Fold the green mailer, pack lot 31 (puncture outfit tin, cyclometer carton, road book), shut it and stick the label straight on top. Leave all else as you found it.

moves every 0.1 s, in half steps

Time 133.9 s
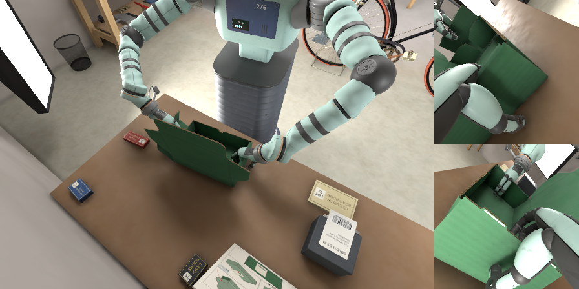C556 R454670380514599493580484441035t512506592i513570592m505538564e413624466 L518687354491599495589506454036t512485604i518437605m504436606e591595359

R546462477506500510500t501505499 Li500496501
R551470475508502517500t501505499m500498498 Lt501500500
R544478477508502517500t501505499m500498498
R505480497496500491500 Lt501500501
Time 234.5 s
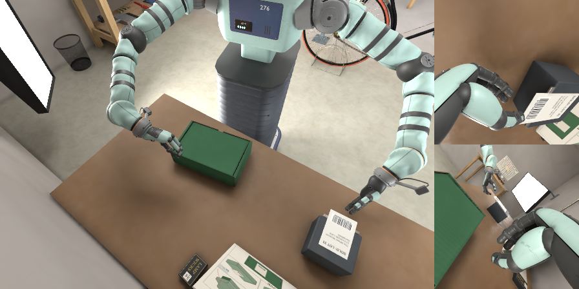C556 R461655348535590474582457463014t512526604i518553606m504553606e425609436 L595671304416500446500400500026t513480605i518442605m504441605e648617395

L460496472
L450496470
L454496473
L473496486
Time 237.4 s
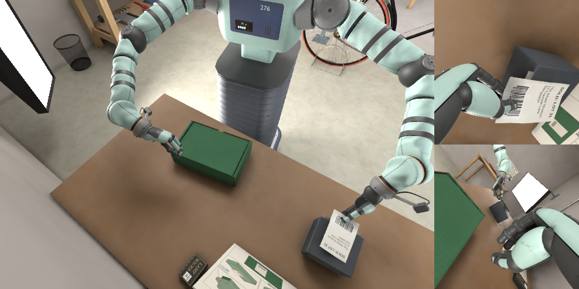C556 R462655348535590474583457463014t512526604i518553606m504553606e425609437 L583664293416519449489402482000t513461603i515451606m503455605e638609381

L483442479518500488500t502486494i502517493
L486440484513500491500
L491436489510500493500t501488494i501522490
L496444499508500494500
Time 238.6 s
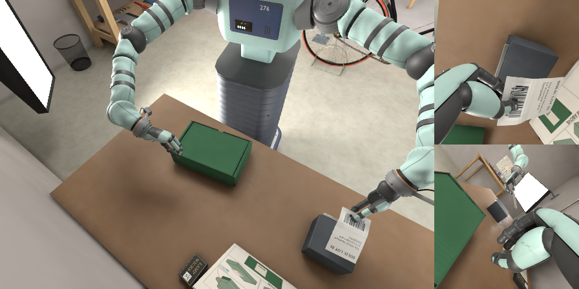C556 R461656349535590474582457463014t512526604i518553606m504553606e425609437 L581647291418531452482406471000t513462604i518455605m502456605e634597376

B474503496
B472503496
B481501497
hold
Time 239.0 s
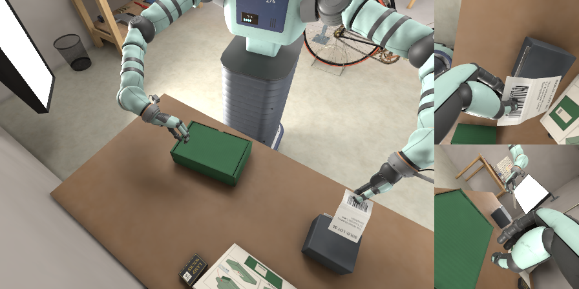C556 R467653361534590472582457462014t512526604i518553606m504553606e430609448 L586644302417530452482406473000t513462604i518455605m502456605e638597384

hold
hold
hold
hold
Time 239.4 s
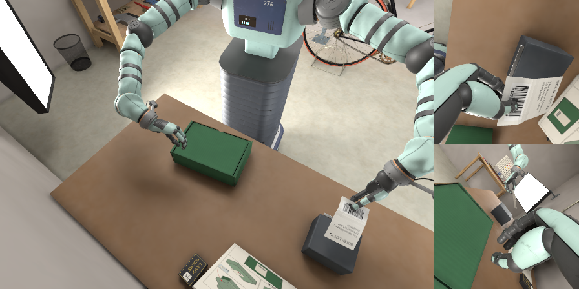C556 R465656357535590474582457462014t512526604i518553606m504553606e430609447 L583647298418531452481406471000t513462604i518455605m502456605e637598383

hold
L502492509500500500500
hold
hold
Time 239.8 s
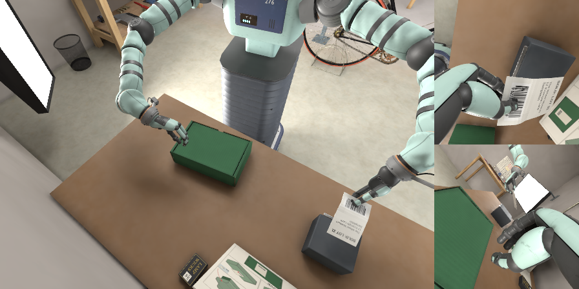C556 R465655359534590473582457462014t512526604i518553606m504553606e430609447 L584646299418531452481406471000t513462604i518455605m502456605e638597384

Ri500498500m500499500 L493498504
R498494508501500502500t500504501i500493500m500494500 L464496533501498498500
R496492513501502502500 L431496560502496499500
R494490513501502502500t500504500i500493499m500494499 L416494570502496499500
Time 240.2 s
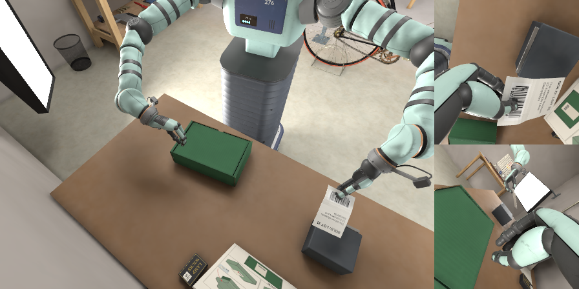C556 R465655359533591474582459461006t512529605i518547606m504548606e429608448 L573646307419532451481407470000t513462604i518455605m502456605e640596385

R493492510503502503500t500506499i500493499m500494499 L412498571502498499500t501485493i499515493m502509495
R493494509503502503500t500506500m500495500 L413500567502498499500
R494494507503502505500t500505500m500496500 L413500565504498499500
R493494509t500504500 L415500568505498497500
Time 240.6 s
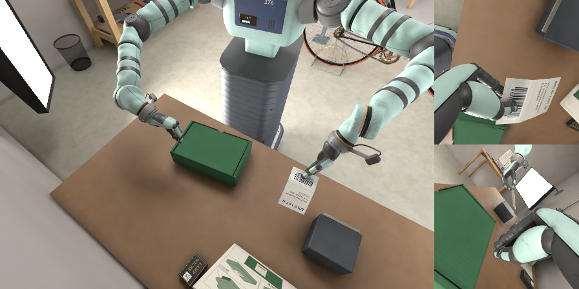C556 R463654361530592476583462459000t512534605i518543606m504543605e427606449 L554647322421534450480408467000t511463604i514456605m505456605e638595384

R495494511501502502500t501508497i499494498m500497499 L414498569505496497500t503484493i502514494m499507496
R495494511503502503500t502518492i498487495m500494497 L415498568
R493492510503502505500t502512495i499492496m500496498 L415498568502498499500
R493492509503502505500t501503499i499497499m500499500 L415500568504496499500
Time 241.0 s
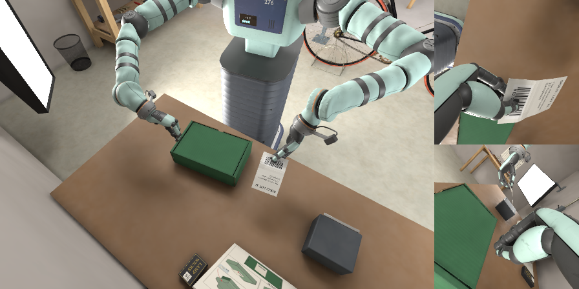C556 R461653362527594477583466457000t512537604i518541605m503541605e426604451 L535647336422537449480409465000t514464604i520457605m503456605e631597379

R493494509t501501499i500498499 L415498568504496499500
R495494509503500503500 L415498568504498499500
R495494509503502503500 L415498568504498499500
R495492509503502505500 L415500568503496497500
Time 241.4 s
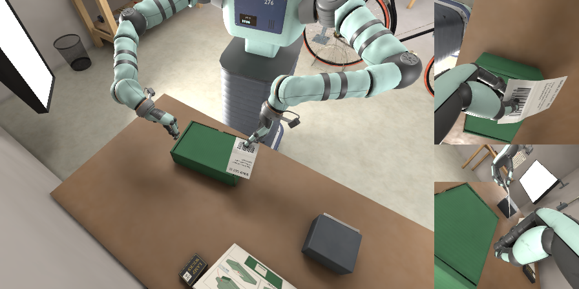C556 R460653364524595479583469455000t511534604i518540605m503541605e425602452 L516648351424539448480410461000t513464604i520457605m503456605e616601373

R495492509503502505500 L415500568503496497500
R495494509t501504499i500501500 L415498568504498499500
R495494509503502503500 L417498568504498499500e403510491
R495494509 L417500568502496499500e399504497
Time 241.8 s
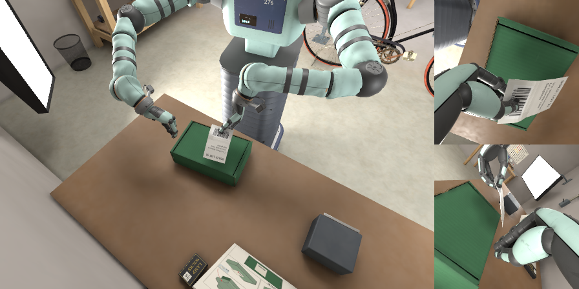C556 R459652365521596481584472453000t511534604i518540605m503541605e424600453 L496649366426542447479411459000t513464604i520457605m503456605e596604369

R495492509501502502500 L422500563502496499500m501509496
R498494508501500502500 L454498539
Rt501503499 L488496513
hold
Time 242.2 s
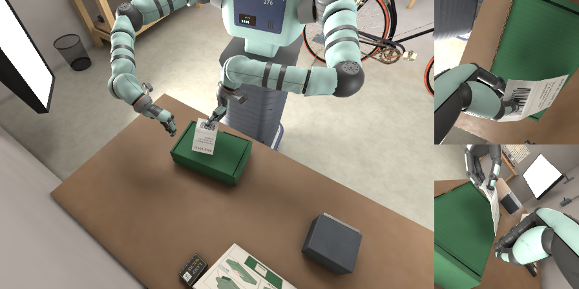C556 R458652366520596481584473453000t511534604i518540605m503541605e423599454 L488649372427543446479412458000t513464604i520457605m505456606e582605370

hold
Lt502483493m499509495
hold
R500498500 L504498501
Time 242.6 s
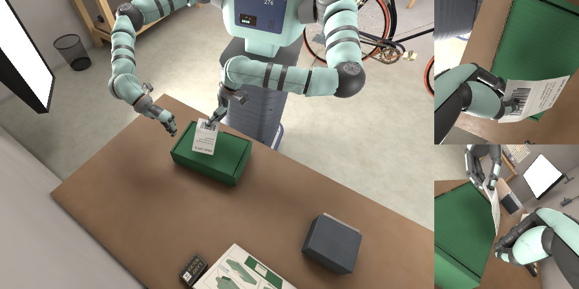C556 R458652366520596481584473453000t511534604i518540605m503541605e423599454 L488649372427543446480412457000t513464604i520457605m504456605e583605370

L504498499
hold
hold
Rt500503498
Ri501501500
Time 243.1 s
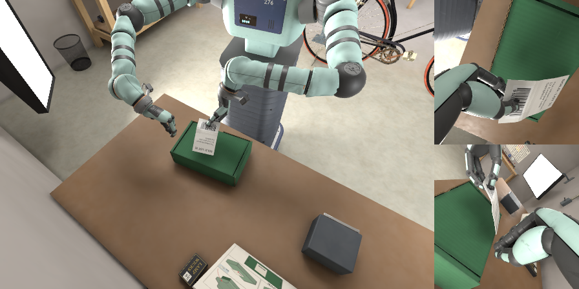C556 R458652366520596481584473453000t511534604i518540605m503541605e423599454 L488649372427543446480412457000t513464604i520457605m504456605e583605370

R514500494 L502504499499506502500
R529506485 L502514494501512502500t503482492i496513493m500509494
R536508481i500502500 L501518490501514502500
R536508481 L500516492501512504500
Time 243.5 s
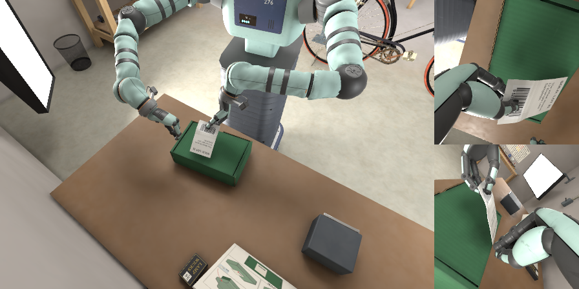C556 R462653363520596482584473453000t511534603i519540605m503541605e426600450 L488652371423542452478412458000t513464604i518456605m504457605e585607370

R524504490 L501508496501508504500
R509498498
hold
hold
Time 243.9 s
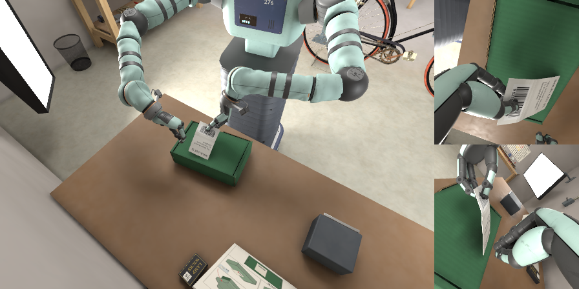C556 R465654361520596481584473453000t511534603i518540605m503541605e427601449 L488653370421541455478412459000t513464604i517456605m504457604e586608370

hold
hold
L501500498498500493500
L499500498494498486500
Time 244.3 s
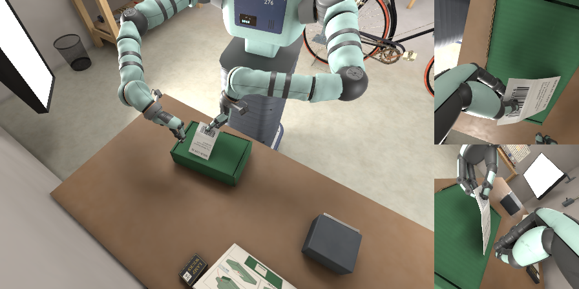C556 R465654361520596481584473453000t511534603i518540605m503541605e427601449 L488654370422542455476412459000t513464604i517456605m504457604e585608370

L497498497492498483500
R504498501 L499500498492498485500
R518502495 L500512500494498492500
R532506488 L503522505
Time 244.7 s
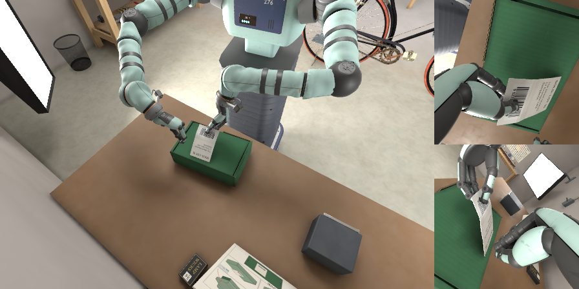C556 R467655361520596481584473453000t511534603i518540605m503541605e428601448 L487655369427547451468413464000t513464604i517456605m504457604e580605370

R537510486 L508524508
R538510484 L509524513
R535514485 L508524515
R532520488 L506522514
